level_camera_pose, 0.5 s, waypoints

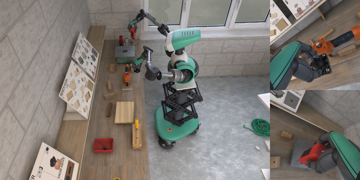R -50 1042 1983, 0 100 1, -96 -1 28, 35, tips 19 21 124, 21 72 126, 5 71 125, -12 67 121, -28 68 109. L -10 1233 1613, -1 100 1, 99 0 17, 29, tips 15 -25 124, 24 -69 125, 6 -68 125, -10 -43 56, -22 -42 51. Base. Camera 2256, -2 69 73, 100 3 0
R487760746500600501404499528035t500500500i500500500m500500500r500500500l500500500 L497808653499600501599500517029t500500500i500500500m500500500r500500500l500500500 B500500500

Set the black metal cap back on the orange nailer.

R487760746499600501404499528021t502541484i499477493m500487495r501495498 L473806652500600501599500517014t501485496i499506498m500508497
